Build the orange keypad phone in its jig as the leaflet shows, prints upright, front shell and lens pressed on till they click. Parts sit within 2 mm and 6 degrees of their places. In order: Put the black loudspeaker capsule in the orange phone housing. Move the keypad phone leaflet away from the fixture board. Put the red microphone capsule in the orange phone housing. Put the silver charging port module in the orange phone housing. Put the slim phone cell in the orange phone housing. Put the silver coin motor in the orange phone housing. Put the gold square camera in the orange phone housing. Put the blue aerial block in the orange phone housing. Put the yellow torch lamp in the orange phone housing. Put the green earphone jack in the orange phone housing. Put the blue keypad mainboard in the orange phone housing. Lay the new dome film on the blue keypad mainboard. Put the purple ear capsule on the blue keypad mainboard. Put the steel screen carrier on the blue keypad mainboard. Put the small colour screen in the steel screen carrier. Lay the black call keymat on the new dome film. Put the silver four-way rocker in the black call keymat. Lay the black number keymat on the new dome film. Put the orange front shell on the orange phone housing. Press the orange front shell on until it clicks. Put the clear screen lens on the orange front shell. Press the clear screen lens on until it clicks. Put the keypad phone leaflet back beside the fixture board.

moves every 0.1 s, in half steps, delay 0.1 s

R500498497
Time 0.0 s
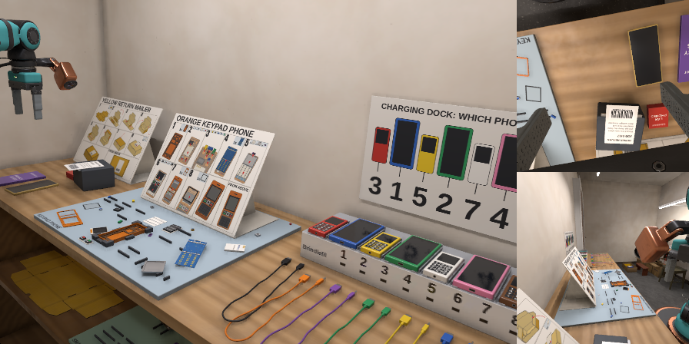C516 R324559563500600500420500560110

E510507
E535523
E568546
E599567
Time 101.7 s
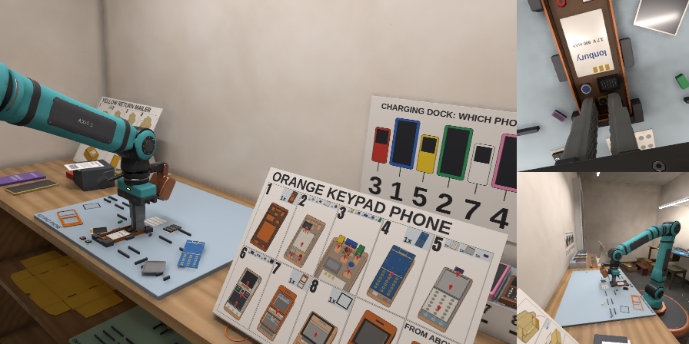C516 R421621505500600500424500565012

R499482498
R499478498
R500476500
R500482500
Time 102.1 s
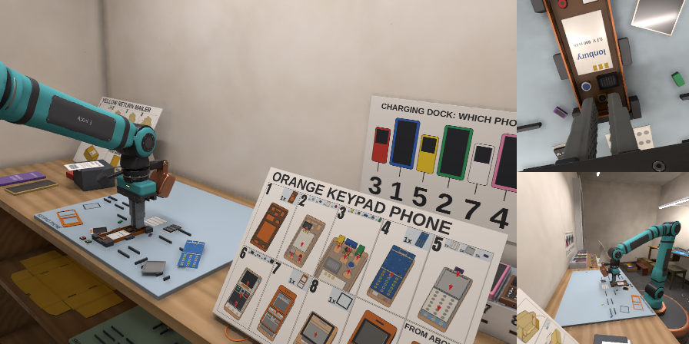C516 R421618505500600500424500565012

hold
hold
hold
R484486521500504500507
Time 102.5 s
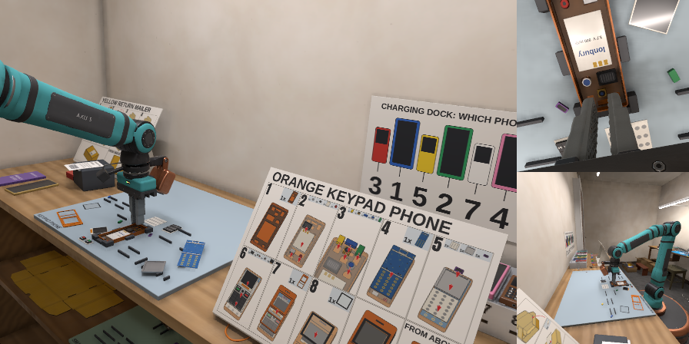C516 R421616506500600500424500565012

R466474547500510500500
R445470577500522500500
R430476596500534500500
R422486610500542500500
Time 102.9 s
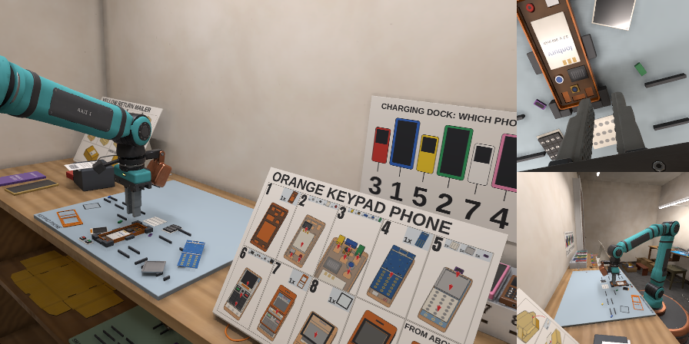C516 R416613514500600500429500570019

R418492615500548500500
R416496615500550500500
R417498615502552501500
R417498616502552501500
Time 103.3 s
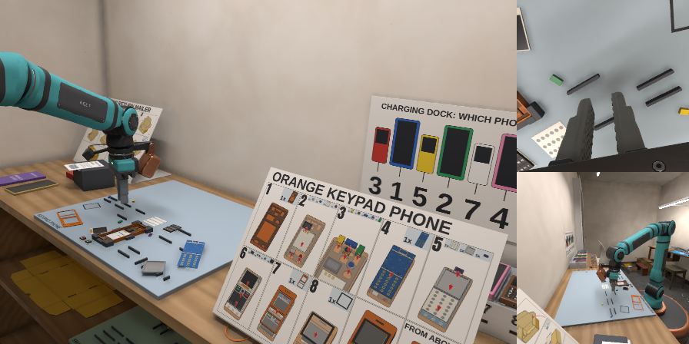C516 R402612533501600499451501587019

R418500615502550501500
R417502613502550501500
R421506608502546501500
R432512592501536502500
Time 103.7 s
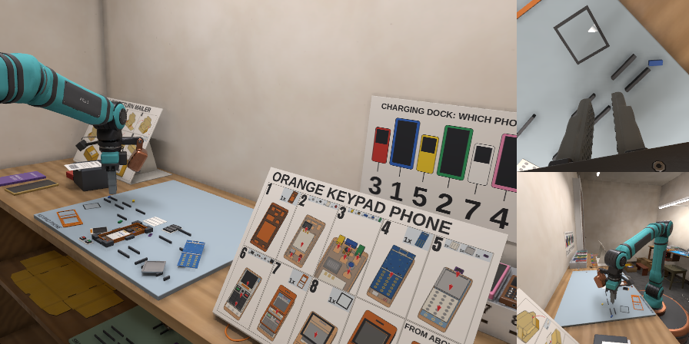C516 R388612553501600500478501598019

R450518572502524502500
R470514542
hold
R495500506
